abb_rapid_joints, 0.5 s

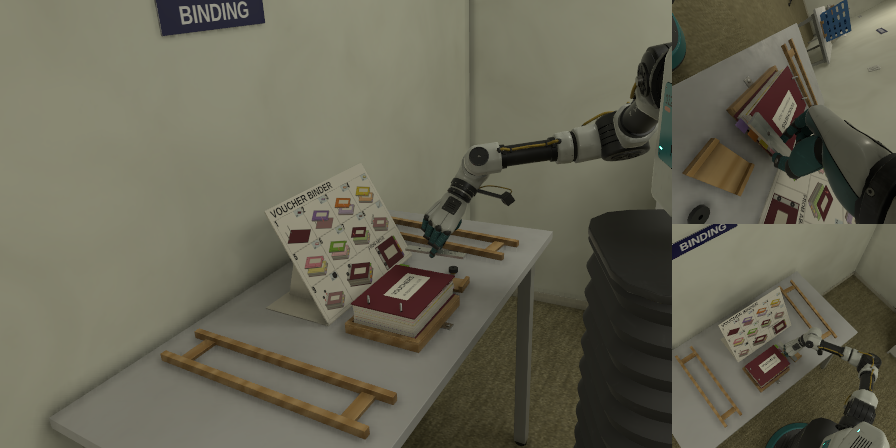R joints -9 60 97 90 -52 -86, 417 -443 115, 40 -14 -91, 32 95 0, 9, tips 16 30 124, 15 62 125, 7 45 63, -10 43 56, -22 42 51. Torso joints 430. Base. Camera 345 845 696, 22 -91 -36, -98 -20 -9
MoveAbsJ [-8.6,60.2,97.0,90.1,-51.8,-85.8], vmax, fine, tool0;
g_MoveTo 8.7;
Set_thumb [15.5,29.8,123.6];
Set_index [15.4,62.1,124.9];
Set_middle [6.6,44.9,62.8];
Set_ring [-10.3,43.2,55.6];
Set_little [-22.1,41.9,50.8];
Set_torso [430.3];
Set_base [0.0,0.0,0.0];

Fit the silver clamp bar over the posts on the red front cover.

MoveAbsJ [3.4,35.4,103.8,60.0,-67.2,-71.4], vmax, fine, tool0;
g_MoveTo 0.0;
Set_thumb [16.2,39.2,121.1];
Set_index [16.5,53.0,122.3];
Set_middle [6.6,45.0,62.8];
Set_ring [-10.6,43.7,55.3];
Set_little [-21.7,41.9,50.7];
Set_base [-0.1,0.0,0.0];
